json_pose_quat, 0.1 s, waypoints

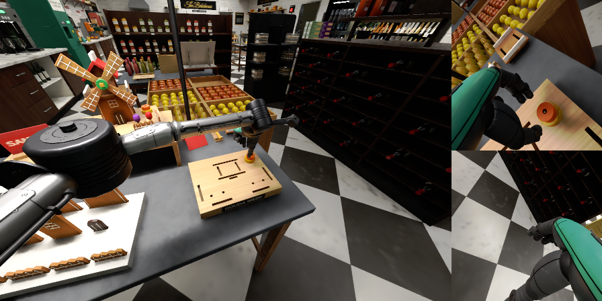R 278 -488 293, 1 0 -100, 78 -62 1, 96, tips 15 -12 123, 21 106 124, 4 106 125, -13 107 122, -28 104 102. L 599 -129 93, 3 0 -100, -100 0 -3, 42, tips 15 -18 124, 24 -75 126, 7 -76 125, -10 -40 66, -21 -40 59. Base. Head -4 30. Camera 164 -8 448, 77 -7 -63, -8 -100 1
{"right": {"position": [0.278, -0.488, 0.293], "rotation": [0.002, 0.901, 0.434, 0.002], "gripper": 0.096, "thumb": [0.015, -0.012, 0.123], "index": [0.021, 0.106, 0.124], "middle": [0.004, 0.106, 0.125], "ring": [-0.013, 0.107, 0.122], "little": [-0.028, 0.104, 0.102]}, "left": {"position": [0.599, -0.129, 0.093], "rotation": [0.013, -0.708, 0.706, -0.012], "gripper": 0.042, "thumb": [0.015, -0.018, 0.124], "index": [0.024, -0.075, 0.126], "middle": [0.007, -0.076, 0.125], "ring": [-0.010, -0.040, 0.066], "little": [-0.021, -0.040, 0.059]}, "base": [0.000, 0.000, 0.000], "head": [-0.078, 0.517]}

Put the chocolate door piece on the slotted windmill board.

{"right": {"rotation": [0.003, 0.901, 0.435, 0.000]}, "left": {"position": [0.595, -0.091, 0.108], "rotation": [0.009, -0.709, 0.706, -0.013], "index": [0.025, -0.075, 0.125], "ring": [-0.010, -0.040, 0.065]}, "base": [0.000, -0.001, 0.000]}
